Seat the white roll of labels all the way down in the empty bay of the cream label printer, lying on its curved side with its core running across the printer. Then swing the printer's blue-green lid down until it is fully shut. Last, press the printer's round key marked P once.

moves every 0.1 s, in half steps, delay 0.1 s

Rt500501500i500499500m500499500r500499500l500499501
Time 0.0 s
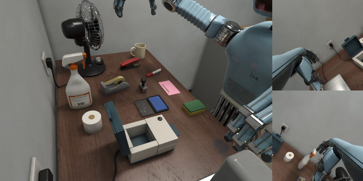C538 R504536412500600500407500464108t516523626i525655627m507655627r489656622l472656603e552535485 L559553295500600500593500536108t516477626i525345627m506345627r489344622l472344603e643557279

R492502487502498501500t500505500i500495500m500495500r500495500l500497502
R478508468502494504500i500495500l500497502
R467522452503484509500t500501500i500499500m500499500r500496500l500498501 L500500500
R463540444509472516500t500505501i500497501m500498500
R465552448510464521500t500501500i500499500m500499500
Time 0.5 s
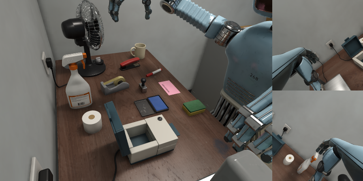C538 R499539404495600503410497456108t516527626i525651627m507651627r489650622l472652605e549537482 L559554295500600500593500536108t516477626i525345627m506345627r489344622l472344603e643557279

R472556455510460524500t500505501i500496501m500498501
R480560462510458524500t500499499i500500499m500499500l501498502
R482566466510458524500
R481572468510458524500
R481576471510458524500t500499500l500501500
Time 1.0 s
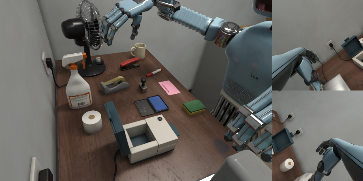C538 R490556393472596508435487425103t516529626i525649627m506649627r489650622l473651607e547547483 L559553295500600500593500536108t516477626i525345627m506345627r489344622l472344603e643557279

R481580471512458522500l500502499e501540513
R481582471512458522500e500534507
R483584472510458524500e498540503
R485588473510460524500
R482590473512460522500
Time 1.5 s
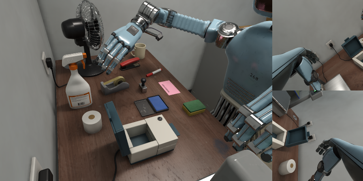C538 R484578384450586502473487405104t516528626i525649627m506649627r489650622l473652606e546558486 L559554296500600500593500536108t516477626i525345627m506345627r489344622l472344603e643557279

R480588472512458522500
R480590472510460524500
R478594471510462524500
R475592469509468518500
R475590466507474514500
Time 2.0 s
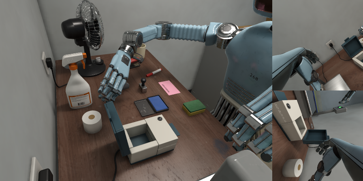C538 R478602376434574488512495401104t516528626i525649627m506649627r489650622l473652606e543573480 L559553296500600500593500536108t516477626i525345627m506345627r489344622l472344603e643557279

R480576469505484511500
R482556476503492507500
R488532485
hold
hold
